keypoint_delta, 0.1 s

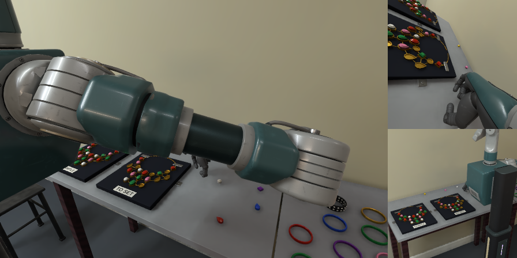R 10 455 643, 0 100 2, -39 -2 92, 18, tips 17 24 106, 17 70 108, 7 44 74, -10 40 66, -21 39 60. Base. Camera 491, -1 39 92, 100 3 0

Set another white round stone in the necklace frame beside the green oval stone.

R551515490499499500501500491t500500501i500500500m500500500r500500500l500500500 B500500500
